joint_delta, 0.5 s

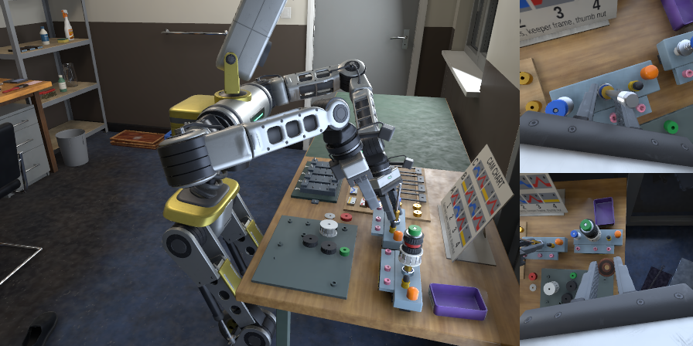R joints 131 67 -114 120 -86 72 38, 447 -252 279, 45 12 -88, 26 -96 0, 25. L joints 104 23 -124 102 -111 43 63, 505 45 84, 42 -22 -88, -47 -88 0, 28. Torso joints 357. Base. Camera 472 -1044 703, -29 86 -43, 95 32 -2

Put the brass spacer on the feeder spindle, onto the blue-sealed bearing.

R500500500501499499501488 L523508514508535515478500 B500500500
